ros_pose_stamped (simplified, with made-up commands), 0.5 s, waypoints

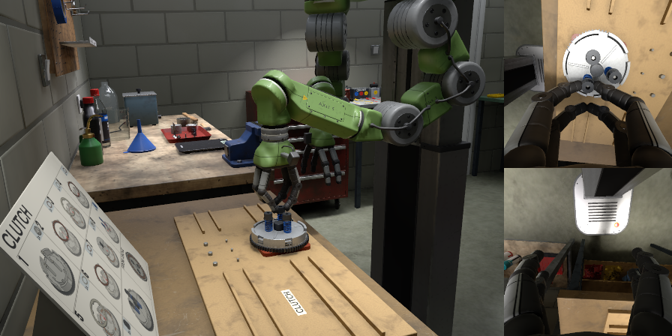R 149 -121 56, 0 0 -100, 0 100 0, 126, tips 18 -74 147, 18 74 147, -18 74 147, -18 -74 147. L 425 146 93, 0 0 -100, 100 4 0, 14, tips 19 14 147, 18 -16 147, -18 -7 144, -18 5 143. Base. Camera 819 993 430, -36 -90 -26, -92 38 -4
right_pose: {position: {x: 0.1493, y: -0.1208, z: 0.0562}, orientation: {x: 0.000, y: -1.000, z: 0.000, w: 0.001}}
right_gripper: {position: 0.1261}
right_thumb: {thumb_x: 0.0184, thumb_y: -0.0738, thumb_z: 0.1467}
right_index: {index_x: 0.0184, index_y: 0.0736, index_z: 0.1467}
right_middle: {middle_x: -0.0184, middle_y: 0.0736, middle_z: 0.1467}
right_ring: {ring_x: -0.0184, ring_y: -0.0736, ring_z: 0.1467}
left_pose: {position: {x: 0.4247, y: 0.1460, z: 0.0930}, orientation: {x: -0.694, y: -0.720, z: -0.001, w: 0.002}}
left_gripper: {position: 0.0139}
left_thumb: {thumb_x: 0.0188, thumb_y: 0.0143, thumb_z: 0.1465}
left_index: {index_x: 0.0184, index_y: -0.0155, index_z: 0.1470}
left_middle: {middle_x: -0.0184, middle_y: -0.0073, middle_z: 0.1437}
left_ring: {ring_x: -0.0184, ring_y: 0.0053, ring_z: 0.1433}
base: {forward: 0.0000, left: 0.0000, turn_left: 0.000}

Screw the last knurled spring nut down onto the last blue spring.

right_pose: {position: {x: 0.1491, y: -0.1207, z: 0.0563}, orientation: {x: 0.000, y: -1.000, z: 0.000, w: 0.000}}
left_pose: {position: {x: 0.4083, y: 0.1547, z: 0.0928}, orientation: {x: -0.964, y: -0.266, z: -0.001, w: 0.001}}
left_gripper: {position: 0.0000}
left_thumb: {thumb_x: 0.0189, thumb_y: 0.0065, thumb_z: 0.1436}
left_index: {index_x: 0.0184, index_y: -0.0043, index_z: 0.1430}
left_middle: {middle_x: -0.0184, middle_y: -0.0029, middle_z: 0.1420}
left_ring: {ring_x: -0.0184, ring_y: 0.0007, ring_z: 0.1414}
base: {forward: -0.0001, left: 0.0000, turn_left: 0.000}
